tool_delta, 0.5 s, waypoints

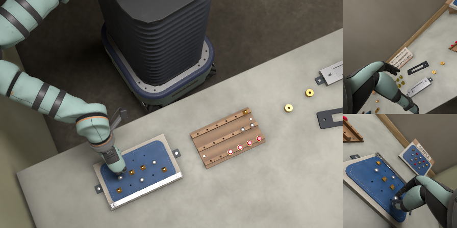R -143 1220 166, 0 100 0, 40 0 -92, 2, tips 13 28 104, 14 49 106, 5 37 53. L 424 970 522, 0 100 0, -54 0 84, 81, tips 13 10 103, 18 -89 104, 3 -90 105. Base. Camera 1265, 0 97 25, 100 0 0

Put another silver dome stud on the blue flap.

R502500502500500500498t502511496i502489496m500501499 L500500500500500500500 B500500500
